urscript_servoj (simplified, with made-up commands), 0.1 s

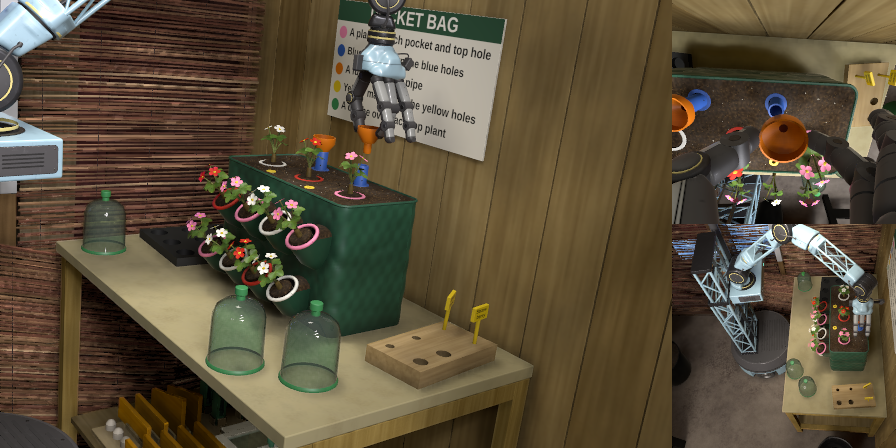R joints 12 42 -32 72 22 72 52, 746 -400 422, 0 0 -100, -10 -100 0, 48, tips 0 -37 176, 30 99 175, 0 34 178, -30 99 175. Torso joints 520. Camera -540 -1615 682, 68 68 -27, 72 -68 11
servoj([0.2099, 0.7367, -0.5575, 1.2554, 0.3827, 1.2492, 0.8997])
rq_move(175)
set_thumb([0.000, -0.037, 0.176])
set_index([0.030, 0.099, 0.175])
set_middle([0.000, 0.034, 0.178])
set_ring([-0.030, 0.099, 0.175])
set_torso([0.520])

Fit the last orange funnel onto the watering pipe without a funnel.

servoj([0.2095, 0.7371, -0.5554, 1.2520, 0.3837, 1.2565, 0.9023])
rq_move(200)
set_thumb([0.000, -0.030, 0.174])
set_middle([0.000, 0.022, 0.175])
